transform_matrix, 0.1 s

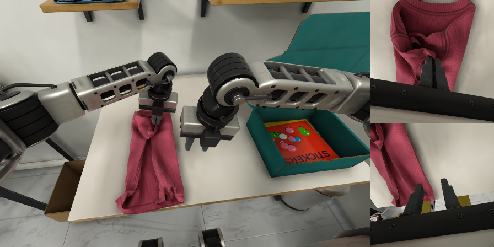R 326 -70 902, 9 17 -98, -9 -98 -18, 34. L 494 39 826, 5 20 -98, -9 -97 -20, 3. Base. Head -8 50. Camera 116 -11 1247, 64 -9 -77, -14 -99 0
right matrix: 0.991 -0.093 0.094 0.326 -0.108 -0.979 0.172 -0.070 0.077 -0.180 -0.981 0.902; gripper: 0.034
left matrix: 0.994 -0.092 0.053 0.494 -0.101 -0.975 0.200 0.039 0.033 -0.204 -0.978 0.826; gripper: 0.003
base: 0.000 0.000 0.000
head: -0.139 0.874

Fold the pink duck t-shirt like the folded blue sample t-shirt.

right matrix: 0.991 -0.092 0.094 0.326 -0.108 -0.979 0.172 -0.070 0.076 -0.181 -0.981 0.902
left matrix: 0.994 -0.095 0.048 0.494 -0.103 -0.974 0.204 0.034 0.027 -0.207 -0.978 0.819; gripper: 0.005
